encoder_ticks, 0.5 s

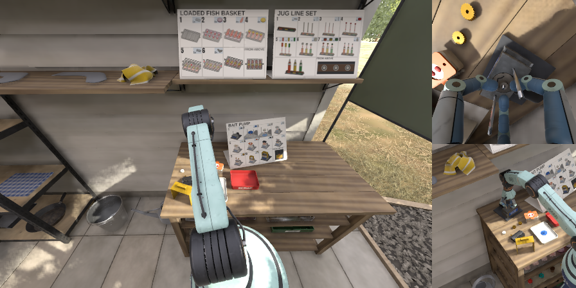R joints 82 59 58 10 63 -9, 70 -656 75, 0 1 -100, 22 -98 -1, 23, tips 0 -20 132, 17 10 132, -17 10 132. Torso joints 256. Base. Head -90 38. Camera -26 123 718, 0 -79 -61, -100 0 0
2979,2714,2709,2162,2763,1946,23,0,-20,132,17,10,132,-17,10,132,256,0,0,2048,1027,2475

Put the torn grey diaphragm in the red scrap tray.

2978,2722,2713,2164,2750,1945,15,0,-15,132,13,7,132,-13,8,132,256,0,0,2048,1027,2475
